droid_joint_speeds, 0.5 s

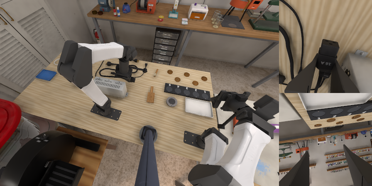R joints -31 -59 152 31 52 -24, 279 -326 128, 87 19 -45, -22 98 -2, 75. L joints 15 -4 121 62 101 112, 315 223 61, 6 18 -98, -99 -12 -8, 32. Camera -96 20 629, 49 15 -86, 30 -95 0

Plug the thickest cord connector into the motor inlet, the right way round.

[0.00, 0.00, 0.00, 0.00, 0.00, 0.00, 0.00, 0.33, -0.35, -0.32, 0.43, 0.48, -0.12, 0.70]
